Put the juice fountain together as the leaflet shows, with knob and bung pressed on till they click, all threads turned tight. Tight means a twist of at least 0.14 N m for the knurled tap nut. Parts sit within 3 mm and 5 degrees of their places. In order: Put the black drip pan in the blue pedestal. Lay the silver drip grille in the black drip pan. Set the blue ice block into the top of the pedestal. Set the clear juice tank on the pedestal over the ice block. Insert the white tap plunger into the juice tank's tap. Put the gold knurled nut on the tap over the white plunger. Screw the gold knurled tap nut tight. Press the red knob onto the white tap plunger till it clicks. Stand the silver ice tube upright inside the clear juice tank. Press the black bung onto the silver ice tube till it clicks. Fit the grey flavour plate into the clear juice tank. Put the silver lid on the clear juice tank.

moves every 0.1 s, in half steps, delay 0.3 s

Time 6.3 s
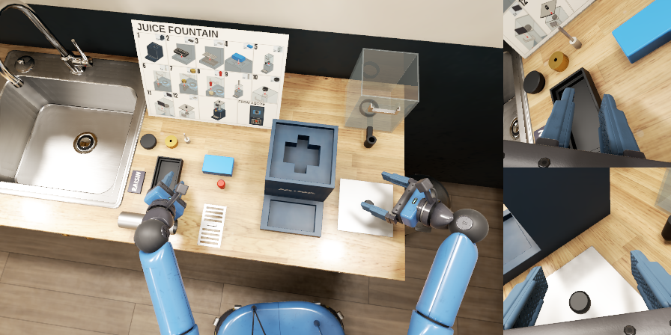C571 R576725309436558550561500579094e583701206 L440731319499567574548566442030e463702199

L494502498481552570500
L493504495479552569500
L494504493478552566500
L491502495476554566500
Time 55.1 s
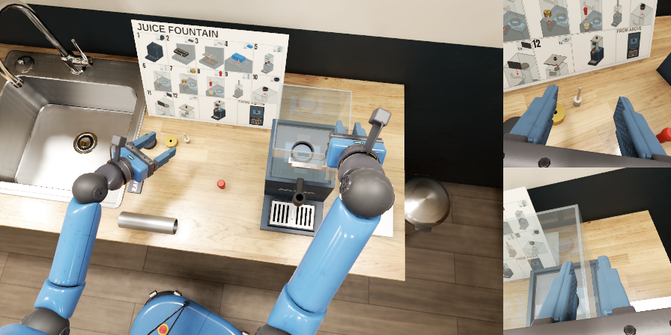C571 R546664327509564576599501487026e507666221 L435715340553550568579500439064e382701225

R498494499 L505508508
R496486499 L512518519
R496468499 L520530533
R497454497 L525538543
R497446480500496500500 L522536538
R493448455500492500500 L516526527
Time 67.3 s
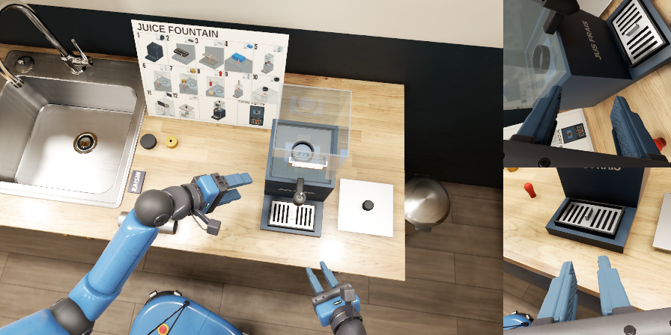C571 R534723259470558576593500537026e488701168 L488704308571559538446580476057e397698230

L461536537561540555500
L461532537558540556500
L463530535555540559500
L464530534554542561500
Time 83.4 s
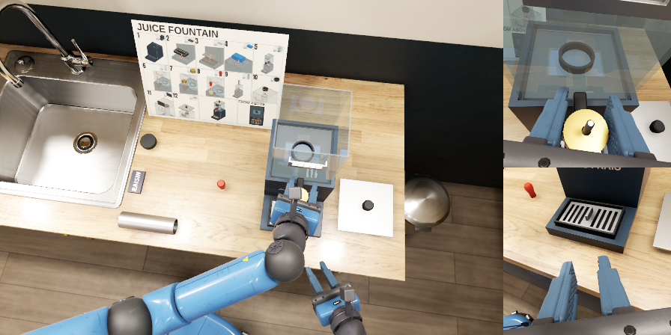C571 R534723259470558576593500537026e487701168 L525696305526557578595500469043e437677231

L478498462
L495498475
L510498489
L515500510
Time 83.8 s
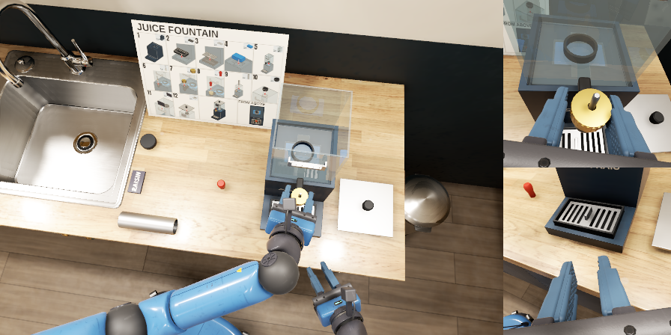C571 R534723259470557576593500537026e488701168 L523696299526557578595500469043e434680228

L514500531
L513500541
L511500538
L499500525
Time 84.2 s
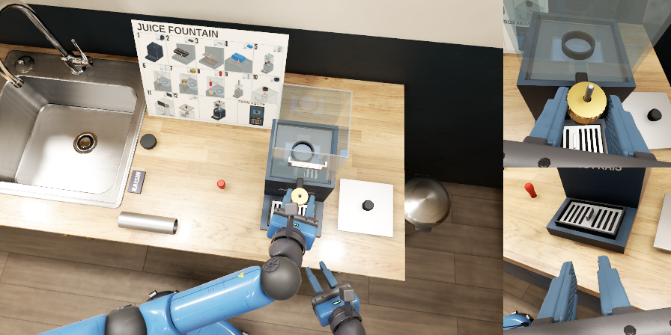C571 R534723259470558576593500537026e487701168 L524696300525557578595500469043e436679228

L488498508
L481500487
L479498471
L476498461
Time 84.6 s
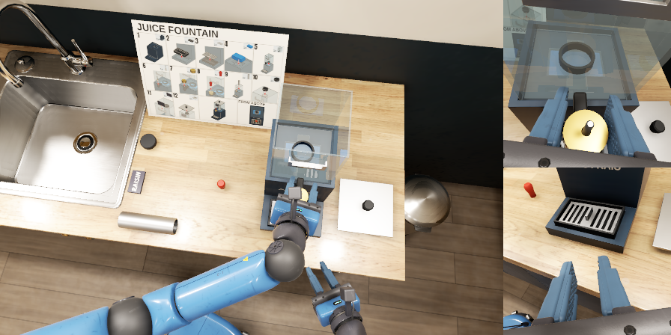C571 R534723259470558576593500537026e487701168 L525696305525557578595500469043e437676231

L480498463
L495500475
L509500488
L515500510
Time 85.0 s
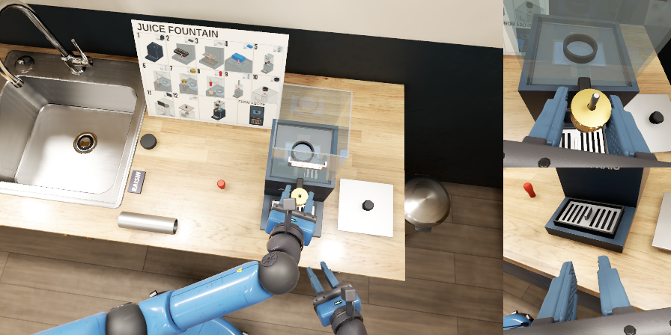C571 R534723259470557576593500537026e488701168 L523696299526557578595500469043e434680228

L516500532
L514500542
L511500538
L497498525
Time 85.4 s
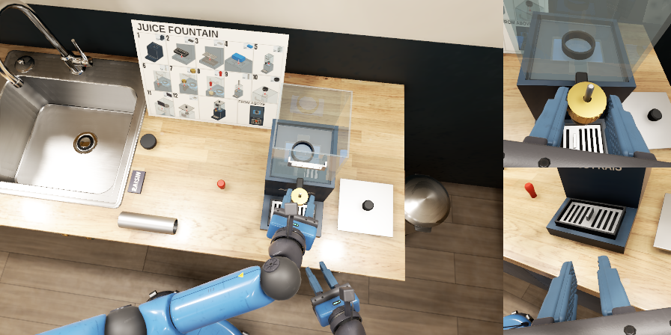C571 R534723259470558576593500537026e487701168 L524696300525557578595500469043e436679228

L486498508
L481498487
L479500471
L476500461
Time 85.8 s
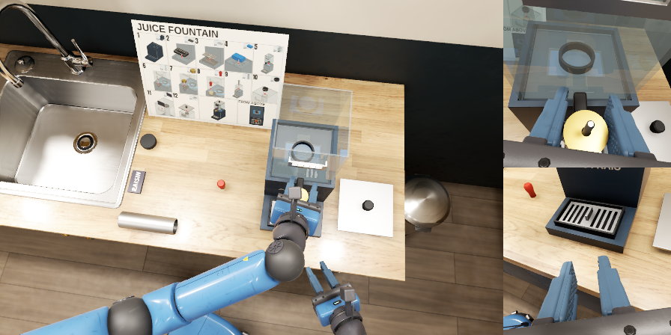C571 R534723259470558576593500537026e488701167 L525696305526557578595500469043e437677231

L478498462
L495498475
L510498489
L515500510
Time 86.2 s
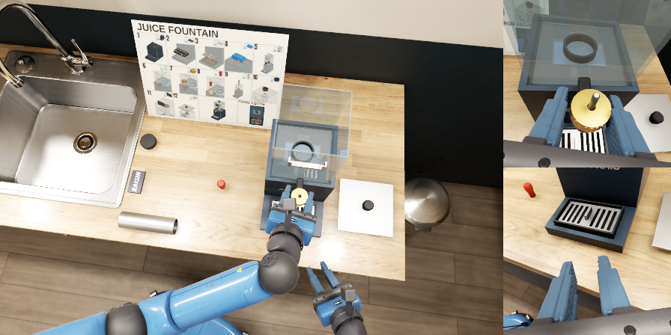C571 R534723259470557576593500537026e488701168 L522696298526557578595500469043e433681227

L514500531
L513500541
L511500538
L499500525
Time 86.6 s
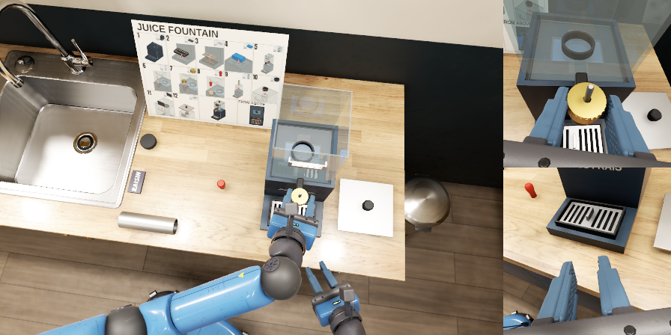C571 R534723259470558576593500537026e487701168 L524696299525557578595500469043e435680227

L486498508
L481498487
L479498471
L476500461
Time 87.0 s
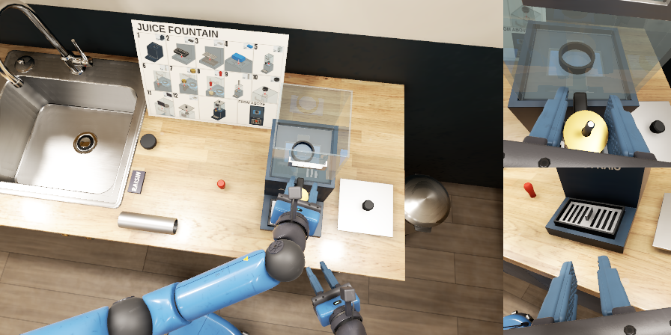C571 R534723259470558576593500537026e487701168 L525696305526557578595500469043e437677231

L478500462
L483500477
hold
hold
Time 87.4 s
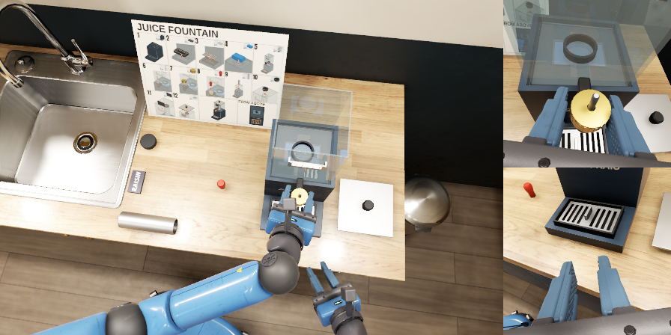C571 R534723259470557576593500537026e488701168 L522696298526557578595500469044e433681227

hold
L498500499
L506498500
L512498515497498501500
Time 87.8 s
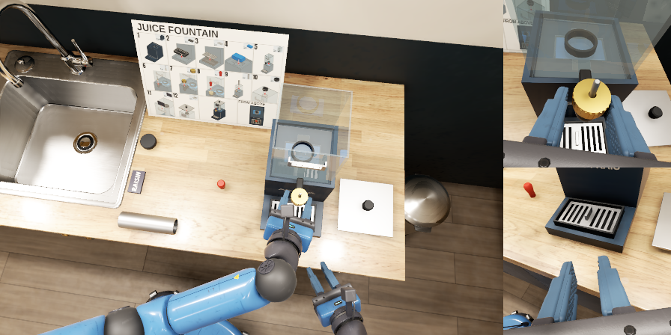C571 R534723259470557576593500537026e488701168 L522696297526557578595500468043e433682226

L514500531
L513500539
L512500536
L497500525
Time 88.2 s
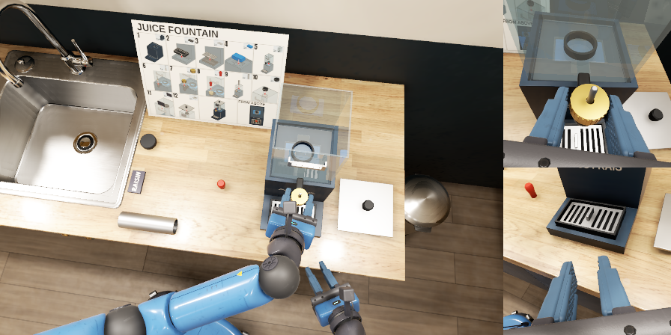C571 R534723259470558576593500537026e487701168 L524696300525558578595500470043e436679228

L486498510
L478498490
L474498471
L472500462
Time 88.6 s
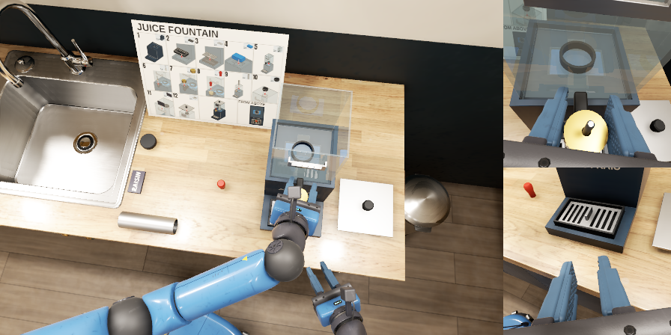C571 R534723259470557576593500537026e487701168 L525696305525558577595500469043e437677231

L475500463
L490498475
L505498491
L510500512
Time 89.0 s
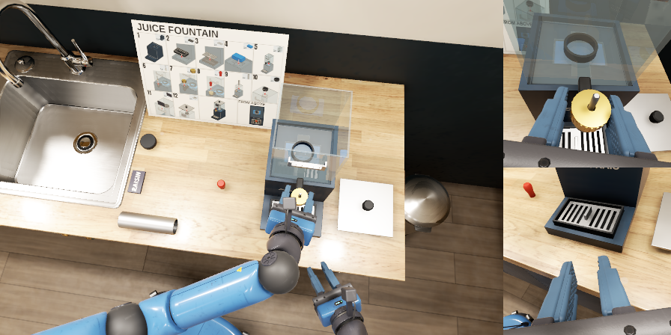C571 R534723258470557576593500537026e488701168 L522696298526558577595500469044e434681227

L512500530
L513500539
L512498536
L497500525
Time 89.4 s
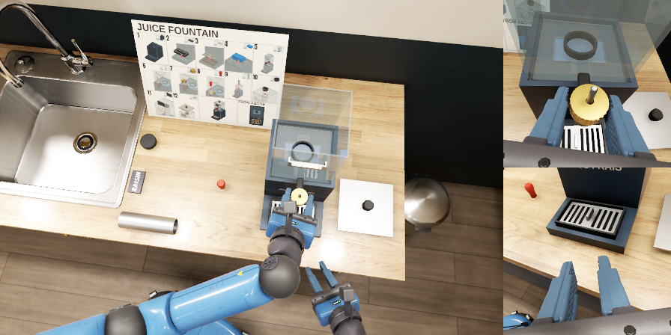C571 R534723259470558576593500537026e487701168 L523696300525558578595500470043e436679228

L486498510
L479500488
L474500471
L472500462
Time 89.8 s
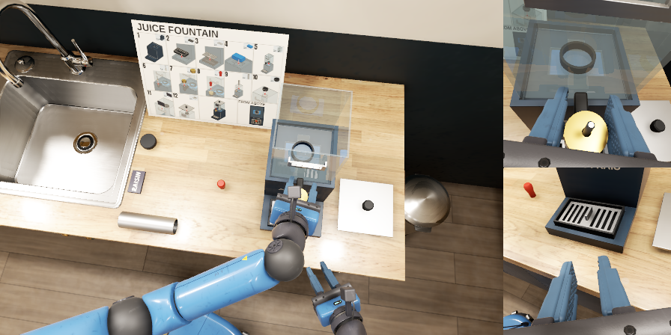C571 R535723258470557576593500537026e488701167 L525696305525558577595500469044e437677231

L475498463
L490498475
L504498489
L511498510
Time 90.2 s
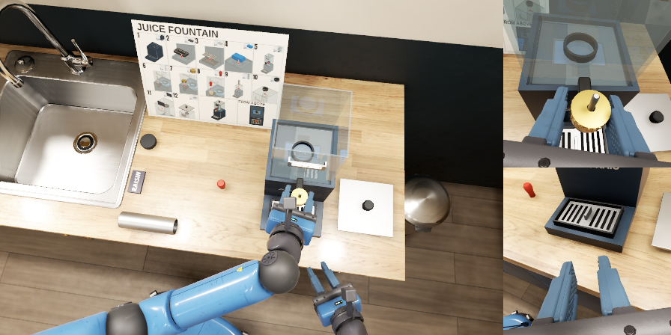C571 R534723258470557576593500537026e488701168 L522696298526558577595500469044e434681227

L512500530
L513500541
L511500538
L499500525
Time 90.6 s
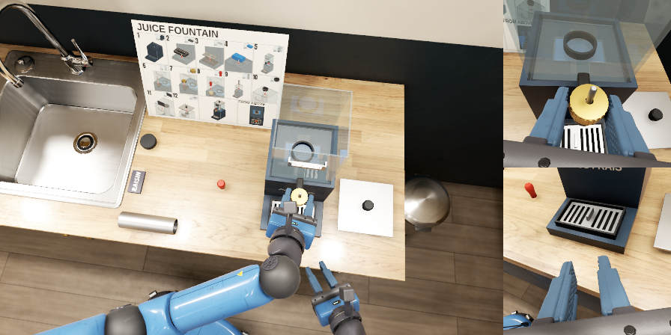C571 R534723259470558576593500537026e487701168 L523696299525558578595500470043e435680227

L486500508
L479498488
L474498471
L472500462
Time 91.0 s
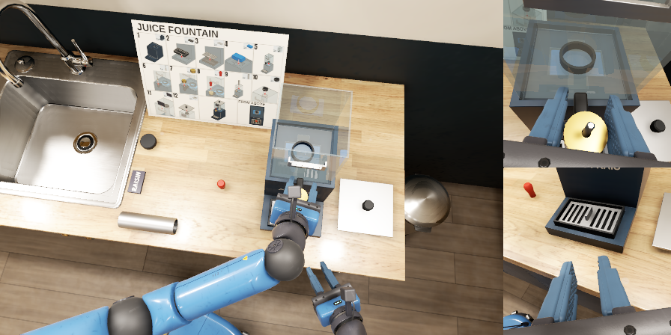C571 R534723258470557576593500537026e488701167 L525696305525558577595500469044e437677231

L473500462
L490500475
L504500489
L511498510
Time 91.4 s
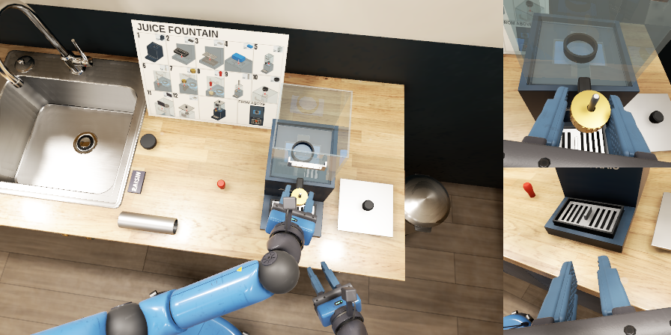C571 R535723259470557576593500537026e488701168 L523696299526558577595500469043e434680228

L512498530
L513500539
L513500535500498500500
L498496512500494500500
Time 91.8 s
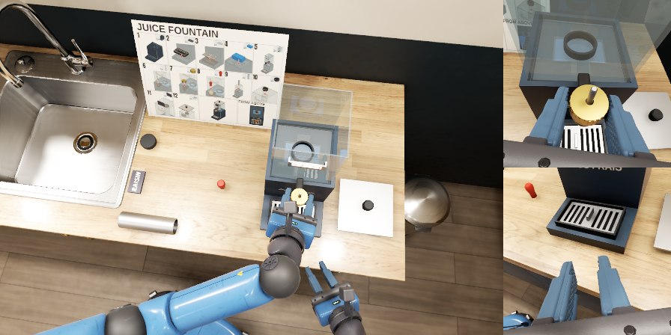C571 R533723259470558576593500537026e487701168 L523696299525558578595500470043e435680227

L484488486501488498500
L481486472500478500500
L483484472500470500500
L489488483502466501500
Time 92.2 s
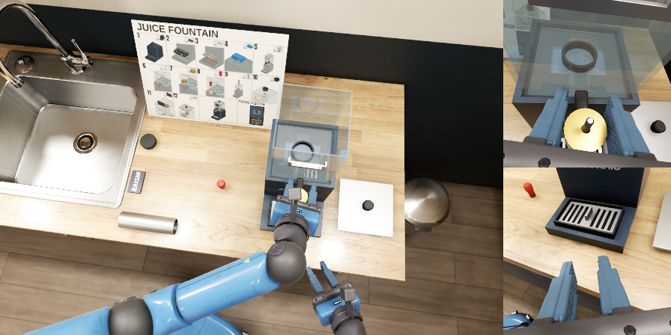C571 R534723259470558576593500537026e487701168 L525696304522558578596500473043e438676230

L494494493502468501500
L496498499500480500500
hold
hold
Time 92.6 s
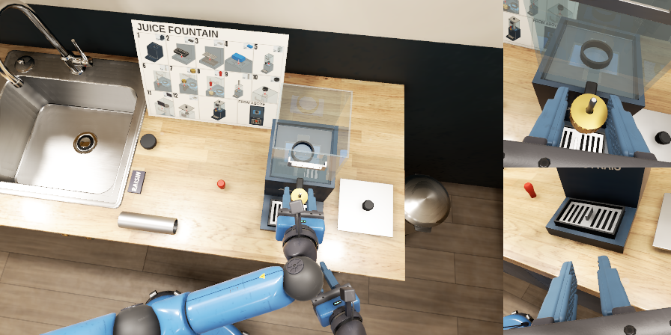C571 R534723258470557576593500537026e488701168 L522693299504557582600500495043e443672228

L497500501500500500460
L497498501500500500460
L497498501500500500460
hold
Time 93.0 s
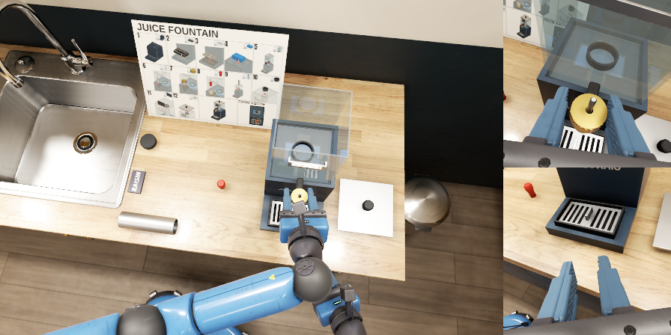C571 R534723259470558576593500537026e487701168 L522693299500558582600500500043e446668228

hold
L494500500499498502490
L494500500500500500490
L496500499500510500490
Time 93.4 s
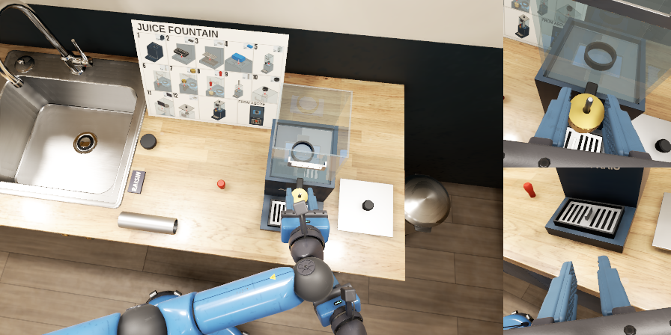C571 R534723259470557576593500537026e488701167 L523693299500557582600500500037e446668228

L501498498499522502500
L501498498500528500500
L501498498500528500500
L499498497500526500500
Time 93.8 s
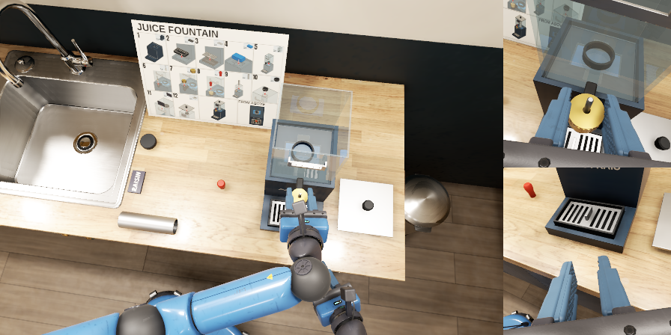C571 R534723259470558576593500537026e488701168 L523693299504558582600500495036e445669228

L499498497500526500500
L499498497500526500500
L501498498500530500500
L496498499500494500500
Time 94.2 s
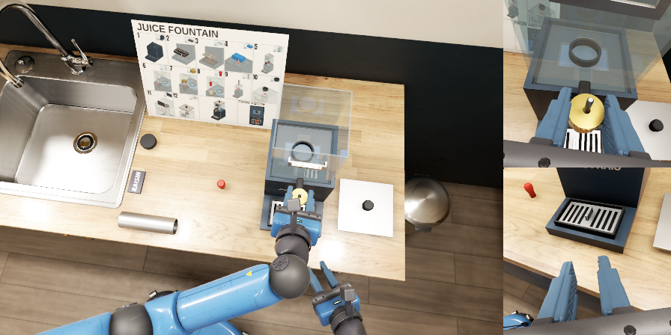C571 R534723259470558576593500537026e487701168 L523693299520558579597499476037e438676228

hold
hold
hold
hold
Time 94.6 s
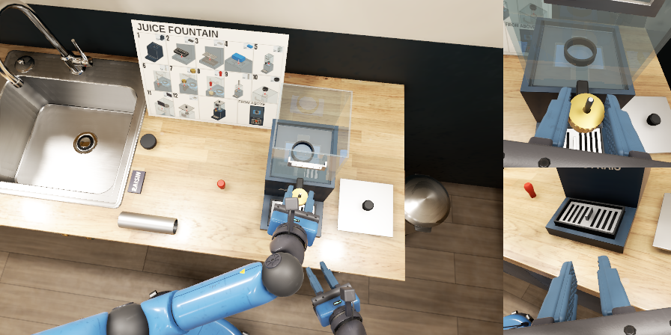C571 R534723259470558576593500537026e487701168 L523693299522558579596500474037e437678228

L497498501500506500500
L498498499501514498500
hold
L498498499500510500500
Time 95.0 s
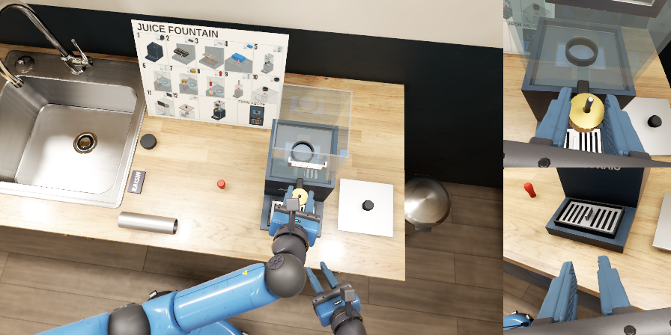C571 R534723259470557576593500537026e487701168 L523693299522558579596500473036e437678228

hold
hold
L498498499500500500500
hold
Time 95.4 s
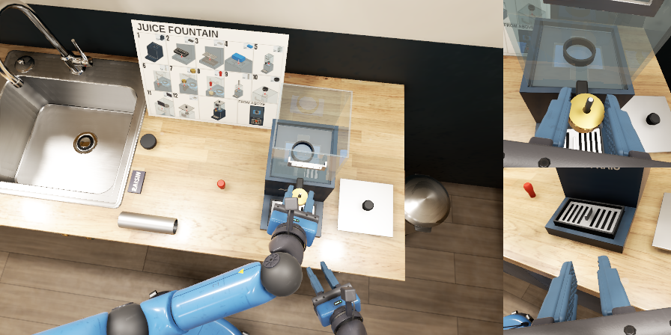C571 R534723259470557576593500537026e488701168 L524693299525558578595500470036e436679228

hold
hold
L496498500500500500511
hold
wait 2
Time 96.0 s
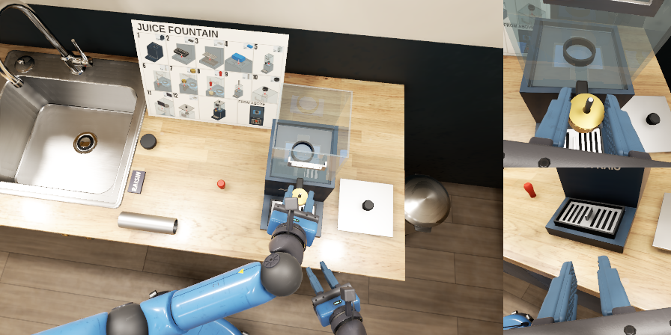C571 R534723259470557576593500537026e487701168 L524693299525558578595500470036e436679228

L498498499
hold
hold
hold
hold
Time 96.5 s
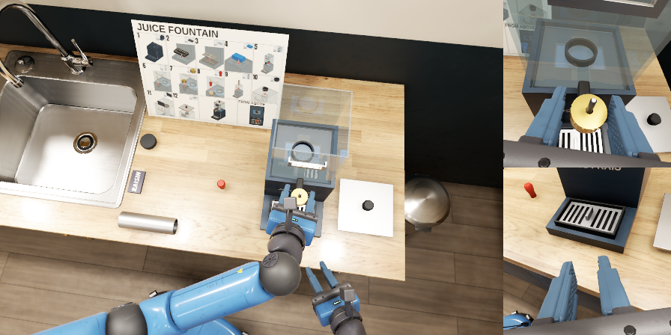C571 R534723259470558576593500537026e487701168 L523693299524558578596500470047e436679228

R488500510500500500520 L498494493500504500500
R473502522500498500500 L494488487500506500500
R452506542 L487478478
R435508559502496501500 L479468475
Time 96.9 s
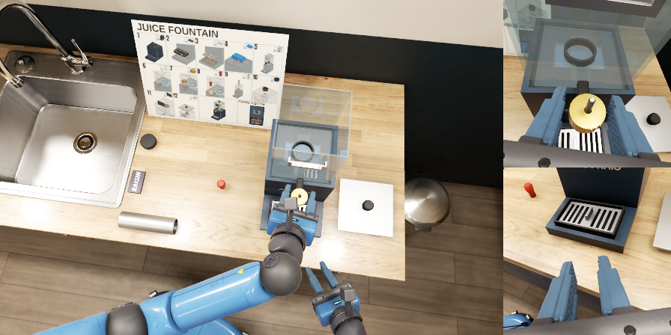C571 R534723259470558576593500537026e487701168 L523693299524558578595500470047e436679228

R420510571502496501500 L462456482503500499500
R414512577502496501500 L445446494505500498500
R410512582 L426438515507498498500
R410512582502498501500 L414432536507494498500
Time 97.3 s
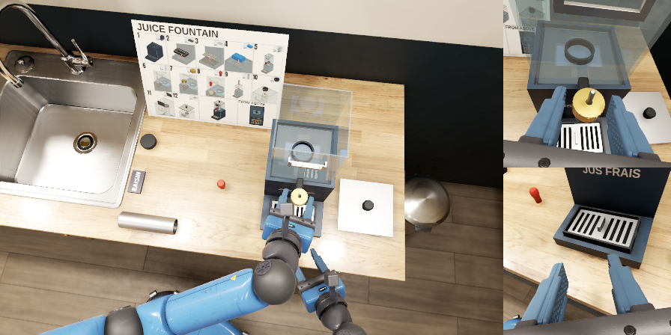C571 R522725269468557576592500539046e484702169 L520687295527557577595500467047e432682225

R410512582 L415432556505490498500
R412512582502500501500 L423432574504488500500
R412512582502502501500 L436432585504488500500
R414512583 L448434594504486500500
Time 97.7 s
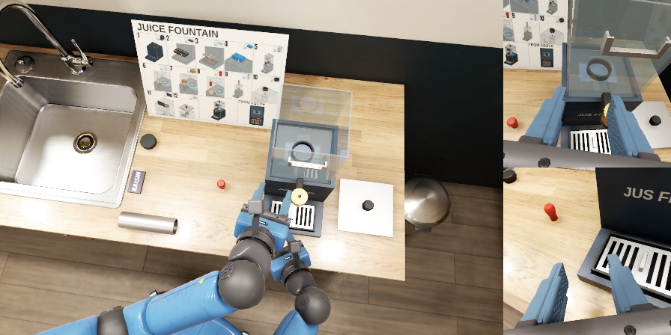C571 R505727285466556575591500541046e483701173 L506675297527554580595499469047e427686226

R421510575502502501500 L464436602506486500500
R431508566502504501500 L476438604506488500500
R450506548 L486444595504492500500
R471502527502502501500 L493452583505494498500
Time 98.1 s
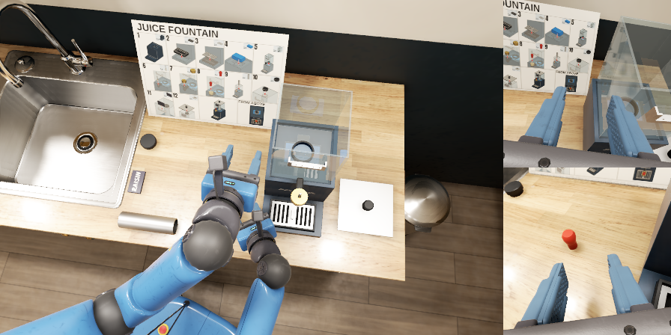C571 R485730303466556576592500540046e481699182 L491660315520551584597499477047e427683236

R488500510 L498468557
R497498503 L502480530
L502490511
L501496503
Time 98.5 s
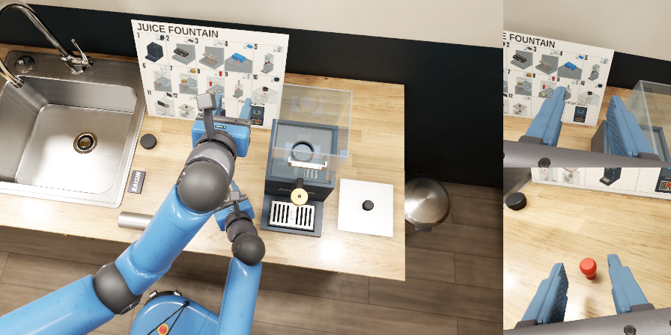C571 R473732314468555577592500538046e478697189 L487648338514547587599500485047e432671250

hold
hold
hold
hold
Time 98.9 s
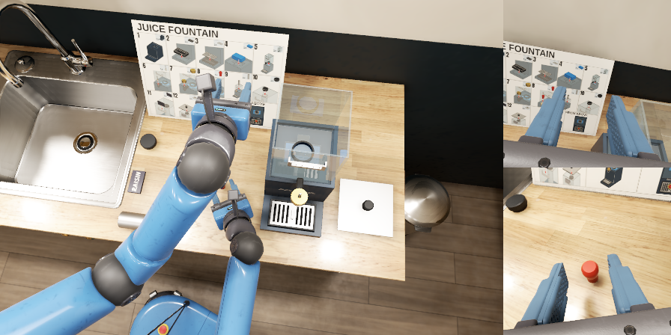C571 R473732314468554577592500538046e478697190 L488646341514547587599499485047e432670251

hold
L501500498
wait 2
R498500499
hold
R499504504
R497510509
R493518519
R490528526501500498500
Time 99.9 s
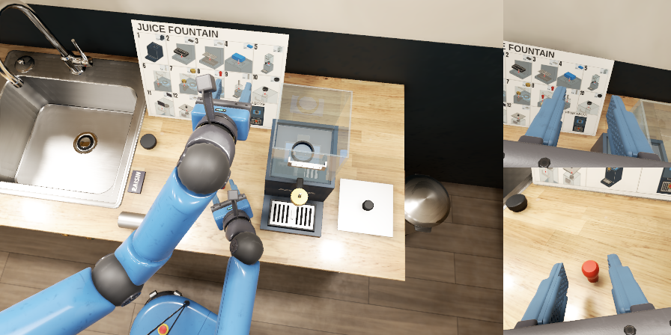C571 R473732314468554577592500538046e478697190 L488646341514547587599499485047e432670251

R491532524
R492534516
R495526509
R499518504
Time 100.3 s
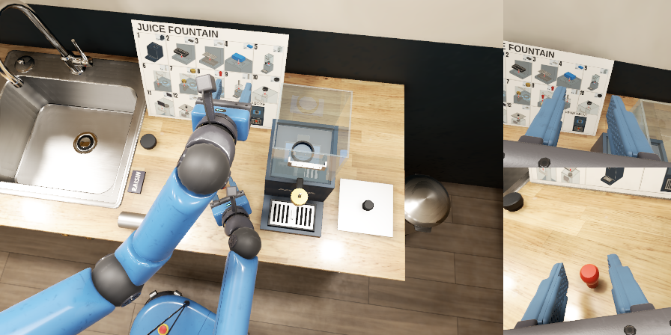C571 R472736318468554578592500538046e478695194 L488646341514547587599499485047e432670251

R500508500 L501498498
hold
hold
hold
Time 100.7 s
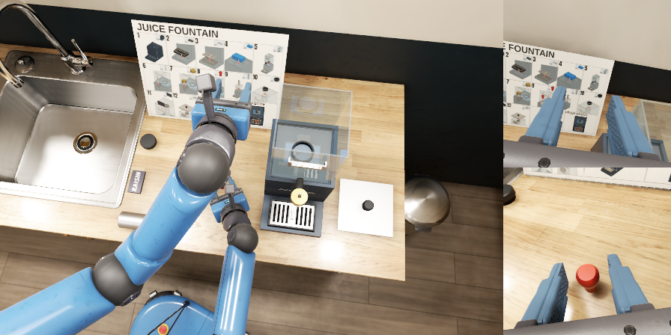C571 R471742320468554578592499538046e478693197 L488646341514547587599499485047e432670251

R500500500500500500460 L500500500500498500460
R500500500500500500460 L500500500500498500460
R500498500500500500460 L501498498500500500460
hold
R500500500500500500469 L498500499500500500465
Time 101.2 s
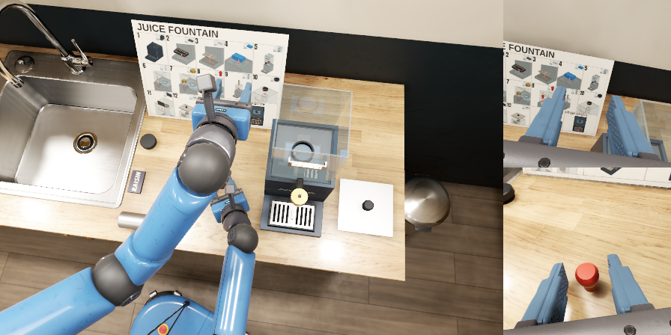C571 R471743320468554578592499538046e478693197 L488646341513547587599499485047e432670251

hold
hold
hold
R500496500 L511498500500502500500
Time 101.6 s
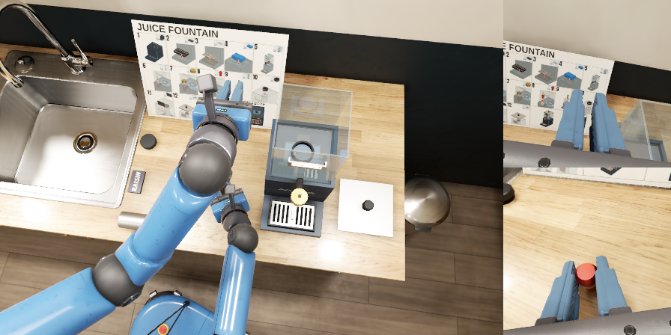C571 R471743320468554578592500538022e478693197 L488646341513547587599500485006e432670251

R500488500 L530494500500506500500
R501472496 L557492502500512500500
R508452490 L588494505500518500500
R517430483 L595506503500520500500
